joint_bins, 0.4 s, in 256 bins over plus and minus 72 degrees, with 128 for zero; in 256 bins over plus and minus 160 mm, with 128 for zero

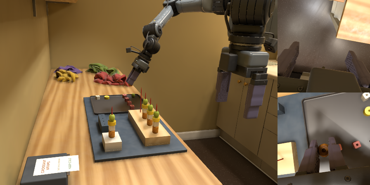R joints 89 73 -119 122 -38 -35 -57, 456 -346 158, 50 0 -86, 0 -100 0, 21. L joints -36 122 25 123 -64 14 143, 390 372 293, 0 0 -100, 0 -100 0, 94. Torso joints 711. Base. Camera 746 806 471, -27 -92 -30, -96 27 4

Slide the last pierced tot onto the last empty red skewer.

133 113 136 144 99 119 166 56 128 128 128 128 128 128 128 255 128 128 128 128
